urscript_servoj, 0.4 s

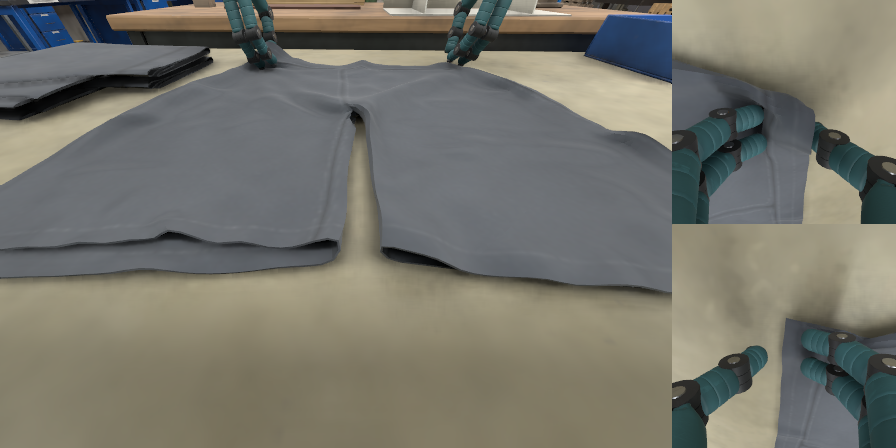R joints 94 43 -42 51 75 -84 -164, 708 -194 32, 17 26 -95, -98 -9 -20, 24, tips 0 -21 145, 12 20 147, -12 20 147. L joints 103 45 -66 55 -89 75 24, 695 142 27, 15 -23 -96, 98 -11 18, 26, tips 0 21 146, 12 -22 147, -12 -20 146. Torso joints 387. Base. Head 2 45. Camera 177 3 114, 71 2 -71, 3 -100 0
servoj([1.6344, 0.7503, -0.7325, 0.8951, 1.3068, -1.4715, -2.8624]) # right
rq_move(207) # right
set_thumb([0.000, -0.021, 0.145]) # right
set_index([0.012, 0.020, 0.147]) # right
set_middle([-0.012, 0.020, 0.147]) # right
servoj([1.7894, 0.7778, -1.1600, 0.9650, -1.5596, 1.3084, 0.4201]) # left
rq_move(203) # left
set_thumb([0.000, 0.021, 0.146]) # left
set_index([0.012, -0.022, 0.147]) # left
set_middle([-0.012, -0.020, 0.146]) # left
set_torso([0.387])
set_base([0.000, 0.000, 0.0000])
set_head([0.0338, 0.7851])

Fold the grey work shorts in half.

servoj([1.6346, 0.7904, -0.7224, 0.9835, 1.2786, -1.4649, -2.7758]) # right
rq_move(188) # right
set_thumb([0.000, -0.025, 0.145]) # right
set_index([0.012, 0.024, 0.147]) # right
set_middle([-0.012, 0.024, 0.147]) # right
servoj([1.8130, 0.8107, -1.1610, 1.0052, -1.5848, 1.3007, 0.4612]) # left
rq_move(187) # left
set_thumb([0.000, 0.025, 0.146]) # left
set_index([0.012, -0.026, 0.147]) # left
set_middle([-0.012, -0.025, 0.146]) # left
